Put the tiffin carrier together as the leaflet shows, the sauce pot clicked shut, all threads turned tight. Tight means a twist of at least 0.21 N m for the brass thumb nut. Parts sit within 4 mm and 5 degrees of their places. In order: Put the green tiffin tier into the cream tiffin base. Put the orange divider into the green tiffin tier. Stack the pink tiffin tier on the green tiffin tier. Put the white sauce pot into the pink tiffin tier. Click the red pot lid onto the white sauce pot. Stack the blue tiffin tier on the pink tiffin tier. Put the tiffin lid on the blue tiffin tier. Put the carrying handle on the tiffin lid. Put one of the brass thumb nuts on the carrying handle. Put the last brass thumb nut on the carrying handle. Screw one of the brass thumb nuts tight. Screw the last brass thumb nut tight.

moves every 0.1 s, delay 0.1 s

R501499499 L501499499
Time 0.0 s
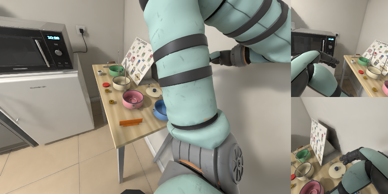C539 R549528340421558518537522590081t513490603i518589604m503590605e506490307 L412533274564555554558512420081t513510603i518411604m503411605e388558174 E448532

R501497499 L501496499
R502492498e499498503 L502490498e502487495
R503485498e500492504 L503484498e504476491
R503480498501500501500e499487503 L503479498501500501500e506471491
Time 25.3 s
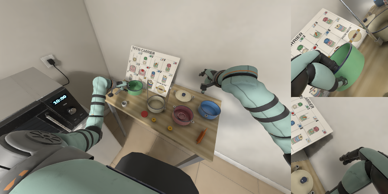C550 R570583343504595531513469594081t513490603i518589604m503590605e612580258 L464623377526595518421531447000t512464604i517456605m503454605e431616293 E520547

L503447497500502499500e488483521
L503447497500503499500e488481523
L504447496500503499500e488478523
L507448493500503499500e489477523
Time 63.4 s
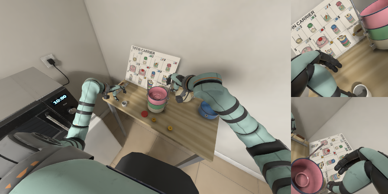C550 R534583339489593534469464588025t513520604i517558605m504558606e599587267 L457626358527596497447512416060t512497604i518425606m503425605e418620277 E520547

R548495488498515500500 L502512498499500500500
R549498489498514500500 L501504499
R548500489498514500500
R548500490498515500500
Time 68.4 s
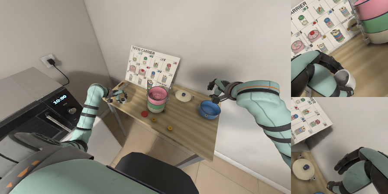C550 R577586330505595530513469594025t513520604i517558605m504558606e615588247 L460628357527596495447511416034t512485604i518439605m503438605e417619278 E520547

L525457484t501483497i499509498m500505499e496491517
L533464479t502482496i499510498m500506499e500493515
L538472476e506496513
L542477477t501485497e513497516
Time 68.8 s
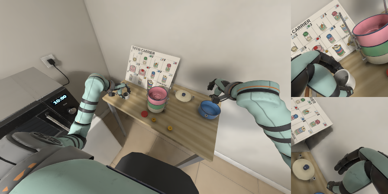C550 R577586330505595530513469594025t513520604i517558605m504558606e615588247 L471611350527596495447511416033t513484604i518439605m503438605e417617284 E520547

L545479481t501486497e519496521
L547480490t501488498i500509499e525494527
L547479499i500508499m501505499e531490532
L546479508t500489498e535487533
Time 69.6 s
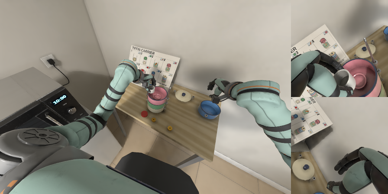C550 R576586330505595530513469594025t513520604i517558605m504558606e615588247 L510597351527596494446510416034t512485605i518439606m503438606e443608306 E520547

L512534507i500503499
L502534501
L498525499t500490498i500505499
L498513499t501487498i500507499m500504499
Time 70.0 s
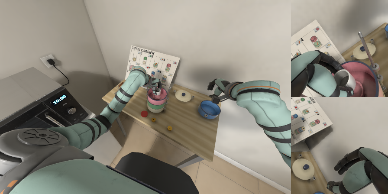C550 R576586330505595530513469594025t513520604i517558605m504558606e615588247 L516610354527596494446510416034t512485605i518439605m503438605e443613300 E520547

L499505500t501486498i500508499
Lm500505499
Lt501488498
L499498499t501490498i499506499
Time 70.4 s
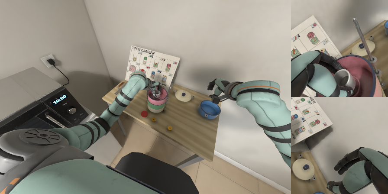C550 R576586330505595530513469594025t513520604i517558605m504558606e615588247 L516613354527596495446511416033t512484605i518439606m503438606e442613299 E520547

Lt500492499i499505499m501504499
Lt500494499i499504499m501503499
L498498499t500494499i500503499
Lt500494499m500502499
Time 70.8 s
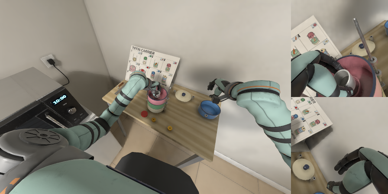C550 R576586330505595530513469594025t513520604i517558605m504558606e615588247 L516613354527596495447511416034t512485605i518439605m504438605e442613299 E520547

Lt500491498i500504499m500503499
Lt501488498i500506499m500504499
Lt501485498i499508499m500505499
Lt501484497i499510498m500506499
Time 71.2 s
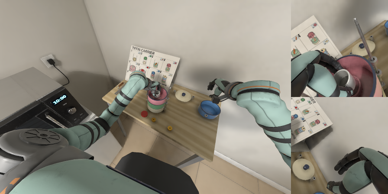C550 R576586330505595530513469594025t513520604i517558605m504558606e615588247 L516613354527596495447511416033t512484604i518439605m504438605e442613299 E520547

L500500500500500502500
L501502500500500504500t501487497i500508498
L501503500500500503500t501490498i500507499m500505499
L501504499500500502500t501492499i500505499m500504499
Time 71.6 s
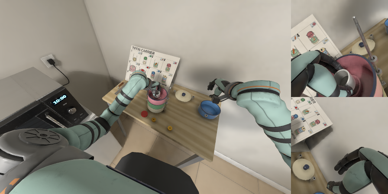C550 R576586330505595530513469594025t513520604i517558605m504558606e615588247 L516614355524597495446509416033t512484604i518440605m503438606e443613300 E520547

L500504499
L500504499501500501500t500493499i499504499m501503499
L499504499t500492499
L499504499t500491498
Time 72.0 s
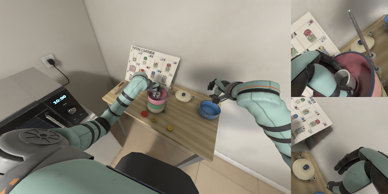C550 R576586330505595530513469594025t513520604i517558605m504558606e615588247 L516616355522597495446508416034t513485605i518439605m504438606e443613299 E520547

L500504499t500490498i500505499
L500503499t500489498i500506499m500504499
Lt501488498i500507499m500505499
L499499499t501486498i500508499
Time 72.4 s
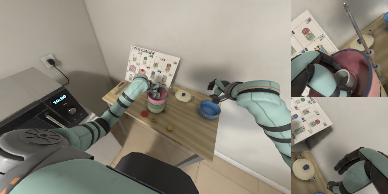C550 R576586330505595530513469594025t513520604i517558605m504558606e615588247 L517618355522597495446508416033t513484604i518439605m504438606e443614299 E520547

hold
Lt501488498
Lt500495499i499504499m500503499
Lt500501500i499500500m500501500
Lt500501500i500499500m500499500
Lt500501500i500498500m500498500
Lt500502500i500497500m500497500
Lt500503500i500496500m500496500
Lt500506500i500493500m500494500
Lt500504500
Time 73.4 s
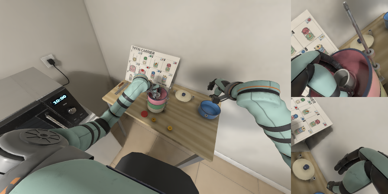C550 R576586330505595530513469594025t513520604i517558605m504558606e615588247 L516618355522597495446508416043t513489605i518434606m504433606e443614299 E520547

hold
hold
L499495499
L499488499
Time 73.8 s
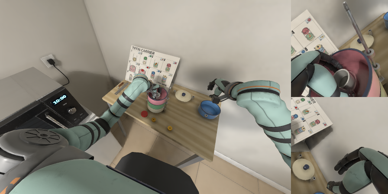C550 R576586330505595530513469594025t513520604i517558605m504558606e615588247 L516618355522597495446508416048t512491605i518430606m504430606e443614299 E520547

L499477500t500506500i500495500m500494500
L500464499t500509500i500491500m500491500
L496466487500499501500
L490479469499497502500e503503495
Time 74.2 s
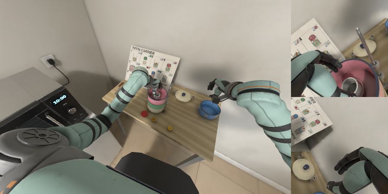C550 R576586330505595530513469594025t513520604i517558605m504558606e615588247 L516606353522598495447508416063t512498605i518423606m503423606e445610303 E520547

L486493457499494503500
L485505451499493503500
L484513450499492504500
L484517451499492504500
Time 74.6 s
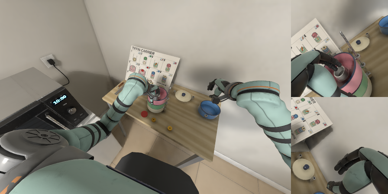C549 R576586330505595530513469594025t513520604i517558605m504558606e615588247 L509607333518598497455506411066t512500605i518421606m504421606e443618293 E520547

L481523460499491505500
L478530472499490506500
L478532495498490505500
L481530521498491504500
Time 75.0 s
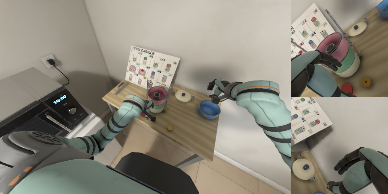C549 R576586330505595530513469594025t513520604i517558605m504558606e615588247 L501619323511599498469502405066t512500605i518421606m504421606e435623281 E520547

L485529534499493504500
L488528535500494503500
L491523525500496502500
L495516512
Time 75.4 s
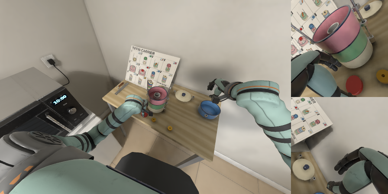C550 R577586330505595530513470594025t513520604i517558605m504558606e615588247 L495632336507600498477499403066t512500605i518421606m504421606e427620284 E520547

L498509503501499500500
hold
hold
L500499500
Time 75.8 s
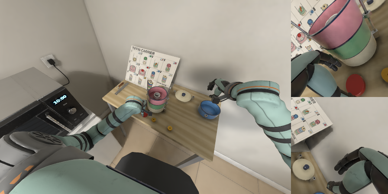C549 R577586330505595530513469594025t513520604i517558605m504558606e615588247 L495634337507600498478500402066t512500605i518421606m504421606e426620284 E520547

hold
L500503500
L501508500
L501515500
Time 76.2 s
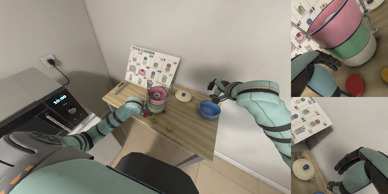C550 R576586330505595530513469594025t513520604i517558605m504558606e615588247 L495636338506600498478500402066t512500605i518421606m504421606e425620284 E520547

L501522500e492498499
L500521500
L499514499
L499507499
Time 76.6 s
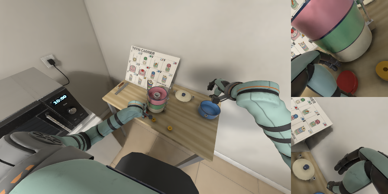C550 R577586330505595530513469594025t513520604i517558605m504558606e615588247 L496645338506600498478500402066t512500605i518421606m504421606e423619283 E520547

hold
L500499499
Lt500497500i500502500m500503500
Lt500491500i500508500m500509500
Lt500488500i500511500m500512500
Lt500489500i500510500m500512500
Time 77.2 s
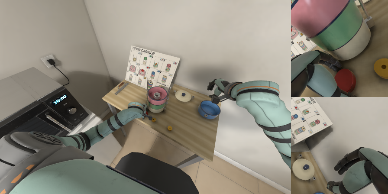C549 R577586330505595530513469594025t513520604i517558605m504558606e615588247 L496646338507600499478500402057t512495605i518426606m503426606e423620283 E520547

Lt500496500i500501500m500501500
Lt501484498i499509499m500505499
Lt502471492i499518496m500510497
Lt503464488i499524494m500514496
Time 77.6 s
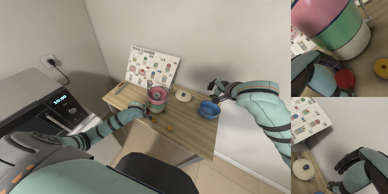C549 R577586330505595530513469594025t513520604i517558605m504558606e615588247 L496646338507600499478500402042t513487604i518433606m503431605e423620283 E520547

Lt503470491i500521496
Lt502472492i500519496m501514497
Lt501478494i499515497m501511498
Lt500484497i499511498m501508499
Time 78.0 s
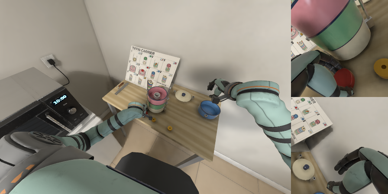C549 R577586330505595530513469594025t513520604i517558605m504558606e615588247 L496646338507600498478500402040t513486605i519434605m503433605e423620283 E520547

Lt500488498i499508499m500506499
Lt500491499i500505500m500505500
Lt500493499i500503500m500504500
Lt500494500i500502500
L500500499t500493499i499503499
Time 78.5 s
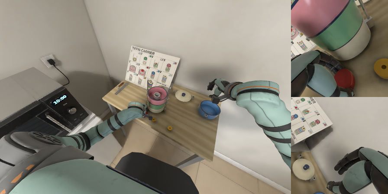C549 R577586330505595530513469594025t513520604i517558605m504558606e615588247 L496646338507600499478500402042t512488605i518434605m503433606e423620283 E520547

Lt501490499i499505499m501505499
Lt501487498i499507499m501506499
Lt501485497i500508499m501507498
Lt501484497i500509499
L500496500
L500490499t501485498i500508499m500507499
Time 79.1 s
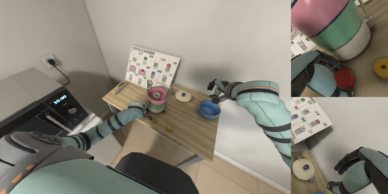C549 R577586330505595530513469594025t513520604i517558605m504558606e615588247 L496646338507600498478500402041t512487604i518434605m504433605e423620283 E520547

L500481496
L502472491500501500500
L505467482500503500500t501486498i499507499
L507465472500505500500t501487498m500506499e516506496
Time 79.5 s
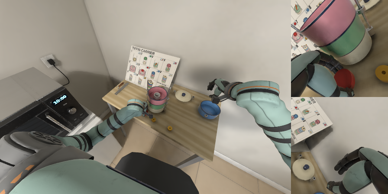C550 R577586330505595530513469594025t513520604i517558605m504558606e615588247 L497635334507600498476500403041t512487605i518434605m503433605e427621282 E520547

L510464466500506500500t501488498i499506499e522508493
L512464465500506500500e532509490
L515462477500507501500i500506500e540505498
L518460496499509501500e540495519
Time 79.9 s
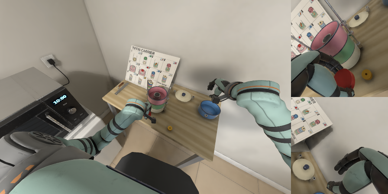C549 R577586330505595530513469594025t513520604i517558605m504558606e615588247 L502619322507600498467501406041t513487604i518434605m503433605e439624280 E520547

L519462516499509500500m501506499e527482542
L517468531500508500500t500487498i500507499e509472554
L514473539500507500500t500488498e504470549
L512476543500506500500
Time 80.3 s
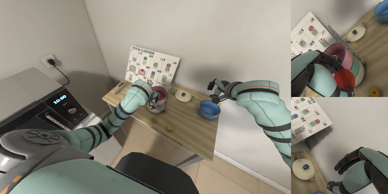C550 R576586330505595530513469594025t513520604i517558605m504558606e614588247 L510605333505600497455499411041t513487604i518434605m504433605e446613299 E520547

L512482544501506500500i499506499
L512489544501507499500
L510504536501506499500
L506522523501503499500
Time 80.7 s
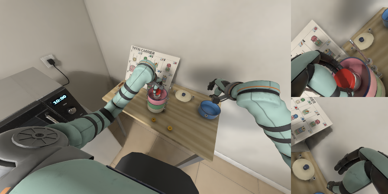C550 R576586330505595530513469594025t513520604i517558605m504558606e615588247 L515602351505600495447499415041t512487604i518434605m504433605e449604310 E520547

L502527511
L499520503
L498511500
L499504499
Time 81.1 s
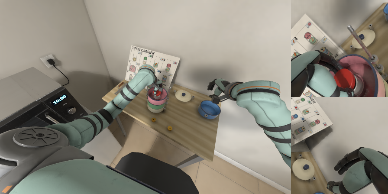C550 R576586330505595530513469594025t513520604i517558605m504558606e615588247 L516611355505600496446499416041t512487604i518434605m504433605e446607307 E520547

hold
hold
L500499499
L501501499
L501504499
